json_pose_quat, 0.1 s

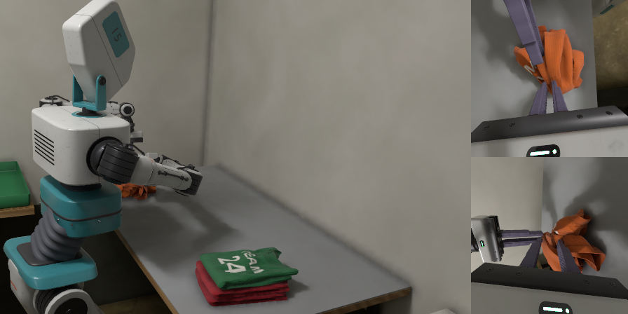R 426 357 79, 4 90 -43, -15 -42 -90, 40. L 425 440 80, -3 -14 -99, -99 17 1, 13. Base. Camera -509 -1384 725, 62 74 -27, 78 -63 8
{"right": {"position": [0.426, 0.357, 0.079], "rotation": [0.534, -0.842, 0.072, 0.025], "gripper": 0.040}, "left": {"position": [0.425, 0.440, 0.080], "rotation": [0.055, 0.645, -0.761, 0.043], "gripper": 0.013}, "base": [0.000, 0.000, 0.000]}

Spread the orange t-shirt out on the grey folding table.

{"right": {"position": [0.427, 0.364, 0.080], "rotation": [0.534, -0.842, 0.072, 0.024]}}
